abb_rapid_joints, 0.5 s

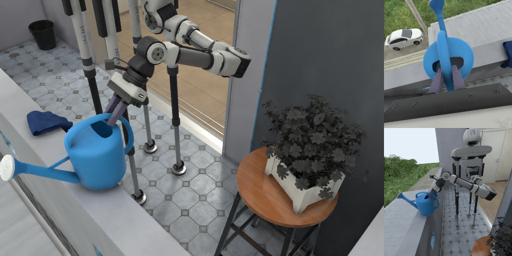R joints -10 78 66 117 -81 -70 -10, 546 -452 1103, -3 -73 -68, -100 5 0, 20. Torso joints 674. Camera 1211 -782 1727, -52 51 -68, 70 71 0
MoveAbsJ [-10.3,78.3,66.0,116.6,-81.1,-70.4,-10.3], vmax, fine, tool0;
g_MoveTo 20.2;
Set_torso [673.5];

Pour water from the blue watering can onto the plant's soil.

MoveAbsJ [-10.2,78.6,65.8,116.4,-81.3,-70.6,-10.4], vmax, fine, tool0;
g_MoveTo 0.0;
